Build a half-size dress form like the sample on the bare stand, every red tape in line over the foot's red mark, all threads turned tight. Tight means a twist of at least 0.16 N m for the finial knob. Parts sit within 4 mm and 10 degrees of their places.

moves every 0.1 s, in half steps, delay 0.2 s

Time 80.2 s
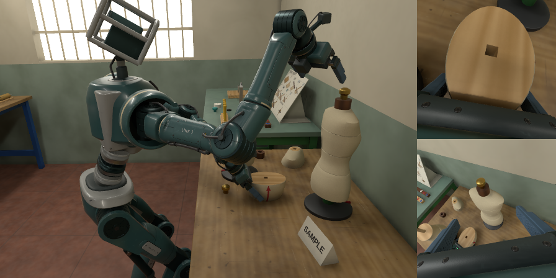C521 R577536455560564547562500421110e511563405 L549657506564576498498500400106e473594566

L500500500500500500490
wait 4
L499472502
L499442502500502500500
L496416501500512500500
L487406501500522500500
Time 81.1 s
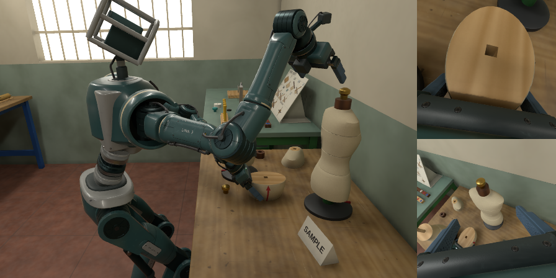C521 R577536455560565547562500421110e511563405 L549653507564577498498500400105e474591568

L482404499500530500500
L475408500501536498500e500442556
L471412501501538498500e497442553
L468414502500538500500
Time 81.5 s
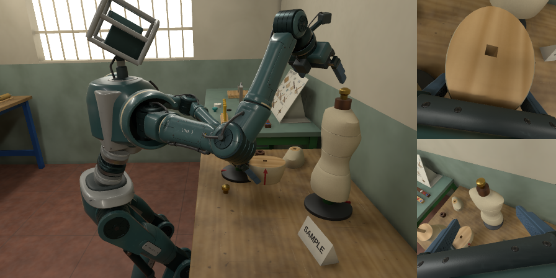C521 R577536455560564547562500422110e511563405 L545633506563577487479500402105e475579579

L467416502500536500500
L464416503500536500500
L460416504500538500500
L458416504499538498500
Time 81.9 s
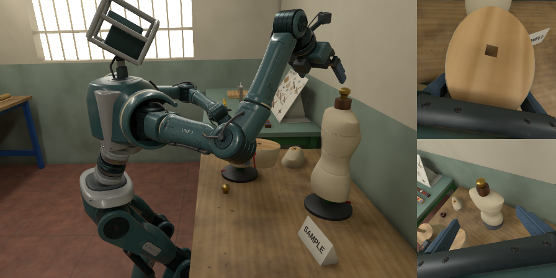C521 R577536455560564547562500421110e511563405 L538615506557577470453500412105e472568590

L458416504499536498500
L457418505500536500500
L457416505500538500500
L457416505500538500500
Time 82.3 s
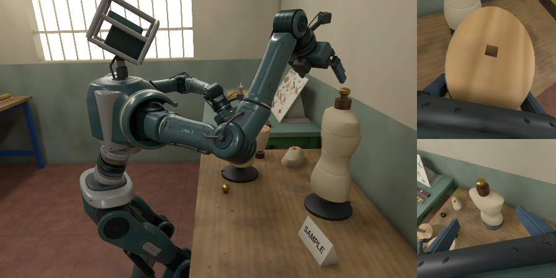C521 R577536455560564547562500421110e511563405 L528597507546576455430500428105e468561598

L457416505500536500500
L457416505498536499500
L457416505498538499500
L457418507500538500500
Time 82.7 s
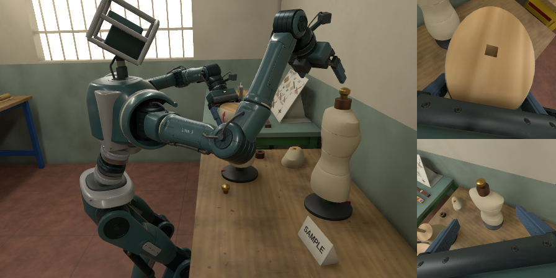C521 R577536455560564547562500421110e511563405 L518578508532577444413500451105e466556601

L454420509500536500500
L450422508499536502500
L446422509498536501500
L444428508498536499500
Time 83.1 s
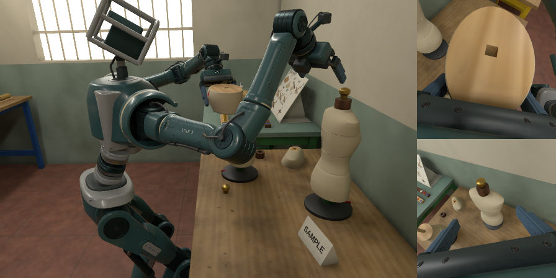C521 R577536455560564547562500421110e511563405 L508561510514577438402500478105e465551601

L450442510500530500500
L461458506500522500500
L479478503498512501500
L494492500
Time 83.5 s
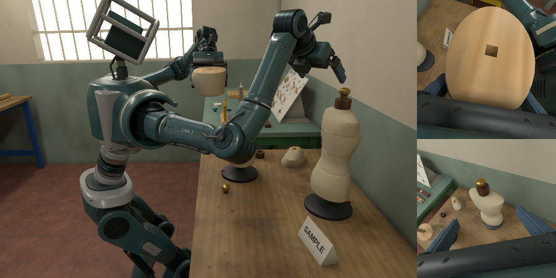C521 R577536455560564547562500421110e511563405 L495546512498577436400501504105e465547599

L500498500500502500500
hold
hold
hold
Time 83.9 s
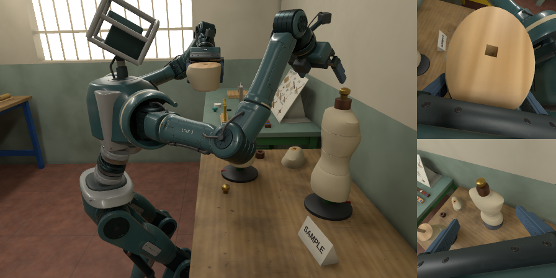C521 R577536455560565547562500421110e511563405 L494545512496577436400500507105e465547599

B502503500
B505508500
B508515500
B512520500
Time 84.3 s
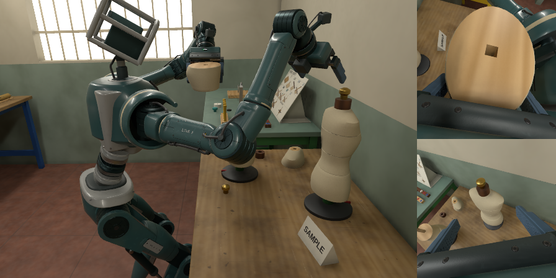C521 R577536455560564547562500421110e511563406 L494545512496577436400500507105e465547601

B515525500
B517529500
B518532500
B519533500
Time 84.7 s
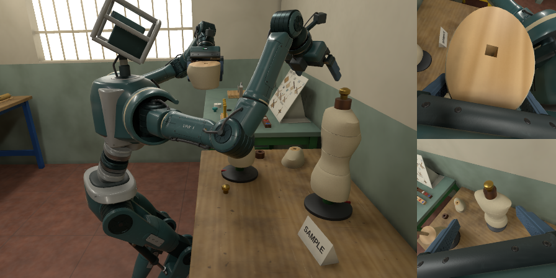C521 R578536466560564547562500421110e512563419 L495545524496577436400500507105e466547613

B520535500
B521535500
B520534500
B519532500
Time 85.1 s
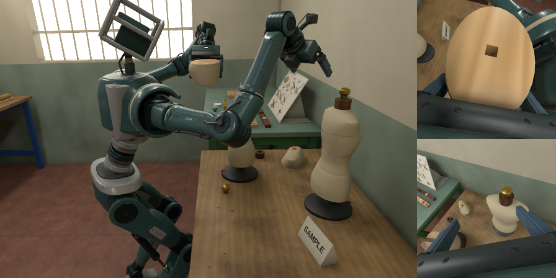C521 R578536484560564547562500421110e512563436 L495545541496577436400500507105e466547631

B517529499
B515525499
B512521500
B509516500
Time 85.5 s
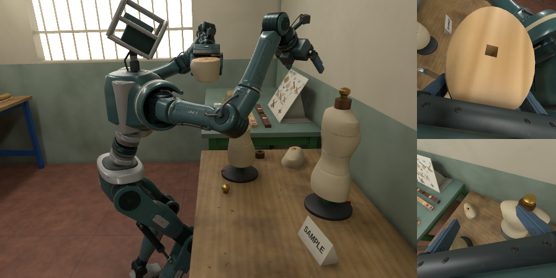C521 R579536500560565547562500421110e513563451 L496545557496577436400500507105e467547646

B506510500
hold
hold
hold
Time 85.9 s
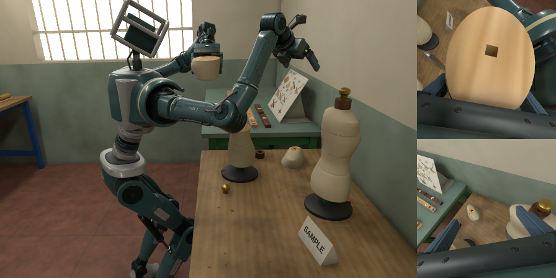C521 R579536507560565547562500421110e513563457 L496545564496577436400500507105e467547651

hold
hold
hold
hold
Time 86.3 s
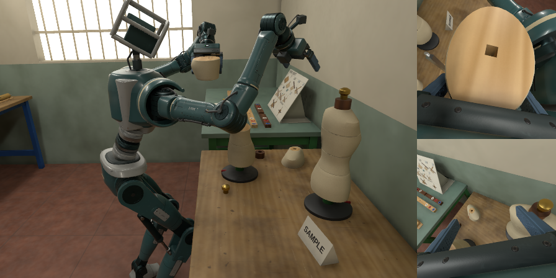C521 R579536506560564547562500421110e513563456 L496545564496577436400500507105e467547651

L524500496
L550500492
L570500485500500502500
L583500482
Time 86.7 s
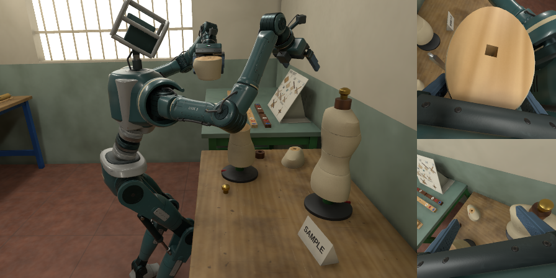C521 R579536507560564547562500421110e513563456 L501545563495577436400500507105e469546648

L591500482
L591500482500498500500
L578500485
L563504487500498500500
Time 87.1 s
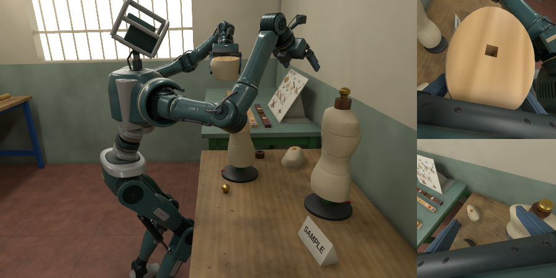C521 R579536506560565547562500421110e513563456 L523545559494576435400499507105e474543633

L539512492
L519518497500500500500
L506512500
hold
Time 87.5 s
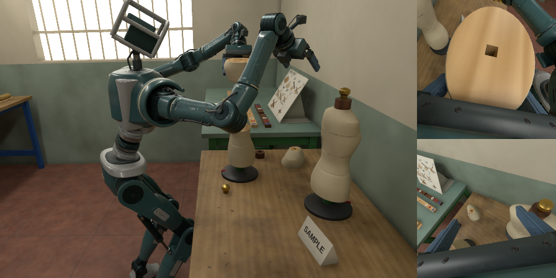C521 R579536506560565547562500421110e513563456 L530547557494576436400498507105e476542624

hold
L500498500
hold
L501498502
L501498504
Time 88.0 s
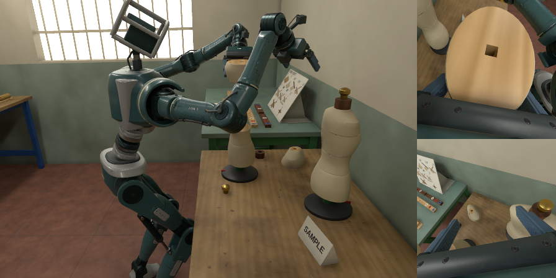C521 R579536506560564547562500421110e513563456 L530548557494576436400498507105e476543624

L499502504
L500508502
L500510500
L500508500
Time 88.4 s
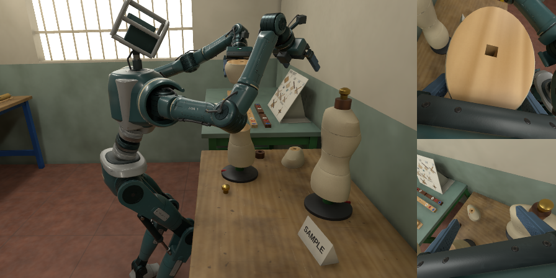C521 R579536506560564547562500421110e513563456 L530549558494576436400498507105e476543625

L500508500
L500508502
L500508502
L500510500
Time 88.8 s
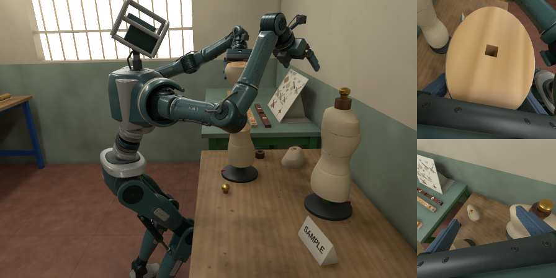C521 R579536506560565547562500421110e513563456 L530551558494576436400498507105e476545626

L500510500
L500508500
L500508500
L500508500
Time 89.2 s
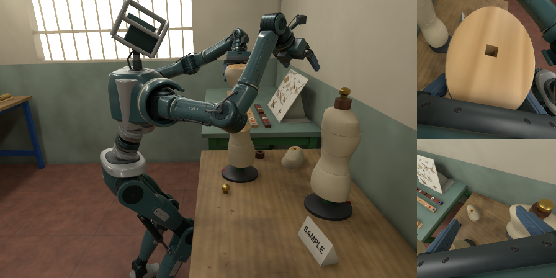C521 R579536506560565547562500421110e513563456 L531553558494576436400498507105e477546627

L500510500
L500508500
L500504500
hold
